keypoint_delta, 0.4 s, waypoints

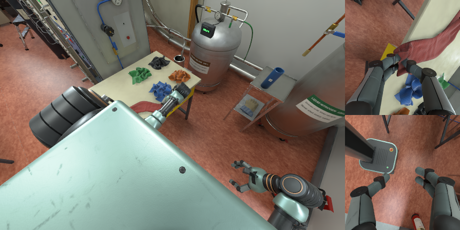R 292 625 39, -35 90 24, 43 -7 90, 55, tips 0 -36 145, 12 35 147, -12 36 147. L -51 695 462, -45 88 12, -85 -47 23, 0, tips 0 6 146, 12 -5 147, -12 -7 148. Base. Head 40 60. Camera 1517, 0 87 50, 100 0 0

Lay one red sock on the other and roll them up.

R500500500498501496502500504t500500500i500501501m500499500 L462485511562529484566518483t500474485i500519490m500522489 B500500500 E499500
